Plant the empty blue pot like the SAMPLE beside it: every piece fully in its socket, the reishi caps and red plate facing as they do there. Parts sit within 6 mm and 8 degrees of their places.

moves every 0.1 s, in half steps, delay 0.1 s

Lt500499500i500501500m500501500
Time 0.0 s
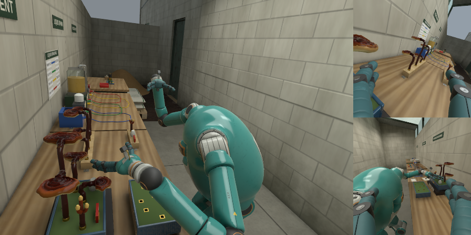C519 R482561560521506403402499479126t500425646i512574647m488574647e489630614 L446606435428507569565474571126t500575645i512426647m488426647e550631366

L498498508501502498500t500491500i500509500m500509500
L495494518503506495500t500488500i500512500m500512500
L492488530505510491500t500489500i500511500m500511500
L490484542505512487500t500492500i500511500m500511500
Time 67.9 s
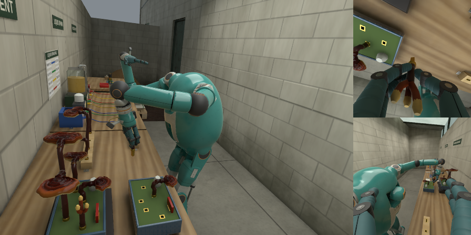C519 R434533620555507417416498445126t500425646i512574647m488574647e428599665 L462603455522596515440501580004t500512645i512492647m488490647e523553455

L536502403497524501500
L541506404497524501500
L544510406498526499500
L548514407498526499500
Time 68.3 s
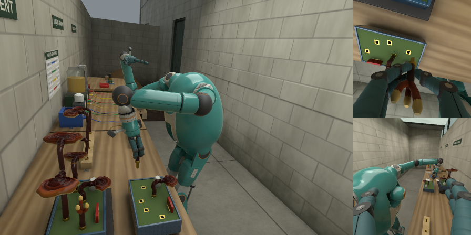C519 R434533620555507417416498445126t500425646i512574647m488574647e428599665 L471604433523597510456501590004t500512645i512492647m488490647e527553454

L552520412499524502500
L556526417499524502500
L559530421498526499500
L562534427498524499500
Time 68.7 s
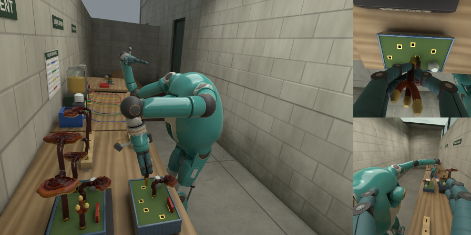C519 R434533620555507416416498445126t500425646i512574647m488574647e428599665 L483609414524597506473501596004t500512645i512492647m488490647e530554453

L563538437497518501500
L555540451497512501500
L546536464500508500500
L533528478
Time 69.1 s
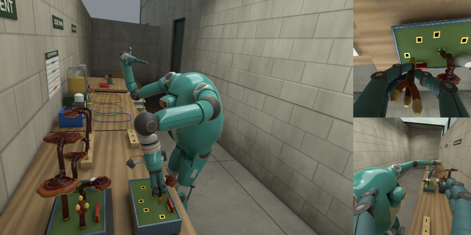C519 R434533620555507416416498445126t500425646i512574647m488574647e428599665 L496617402525597502485502599004t500512645i512492647m488490647e535556452

L520520488
L509510496
hold
hold
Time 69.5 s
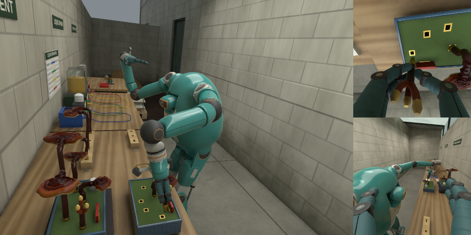C519 R434533620555507417416498445126t500425646i512574647m488574647e428599665 L500621399525597502486501599004t500512645i512492647m488490647e537557452

hold
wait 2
L497502501496502502500
L496504500493504505500
L496506500493504505500
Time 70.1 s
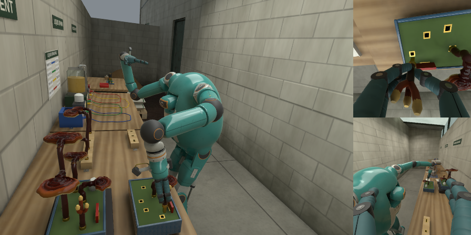C519 R434533620555507417416498445126t500425646i512574647m488574647e428599665 L499621399524597500487503599004t500512645i512492647m488490647e538557452

L496508502494504503500
L497508501
L498508499496502502500
L498510499
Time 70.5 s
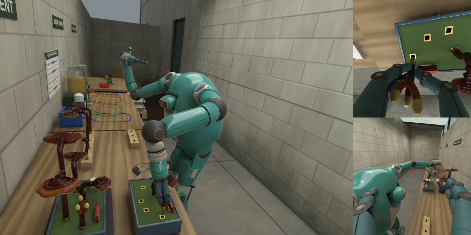C519 R434533620555507417416498445126t500425646i512574647m488574647e428599665 L498623399521598495489507599004t500512645i512492647m488490647e541556452

L500510500t500490496i500508496m500511495
L500510500
L500508500
L500508500
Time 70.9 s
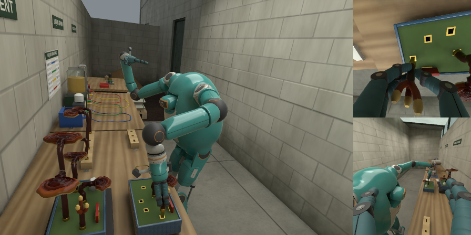C519 R434533620555507417416498445126t500425646i512574647m488574647e428599665 L498625399521598494490508599004t500512645i512492646m488491647e542557452

L500508500
L500508500
L500510500
L500510500
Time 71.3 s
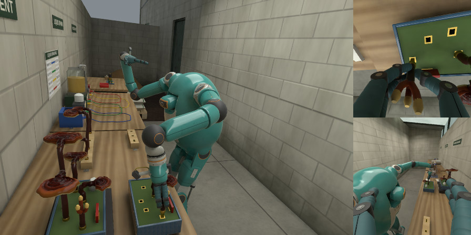C519 R434533620555507417416498445126t500425646i512574647m488574647e428599665 L498627399521598495490508599003t500512645i512492646m488491647e542558452

L500510500
L500512500
L500512500
L500510500
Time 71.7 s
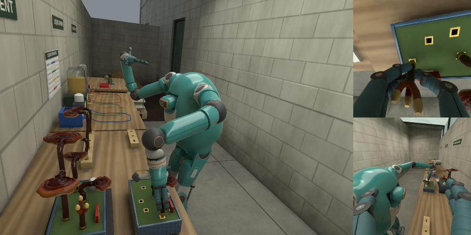C519 R434533620555507417416498445126t500425646i512574647m488574647e428599665 L498630399521598495490508599003t500512645i512492646m488491647e541559452

L500510500
L500512500
L500512500
L500510500
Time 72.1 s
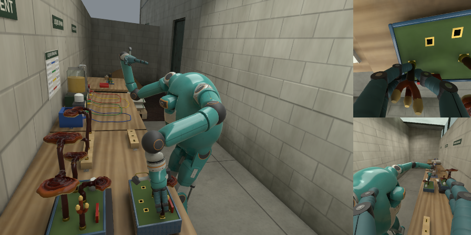C519 R434533620555507417416498445126t500425646i512574647m488574647e428599665 L498632399521598495490508599003t500512645i512492646m488491647e541560452

L500508500
L500500500
hold
hold
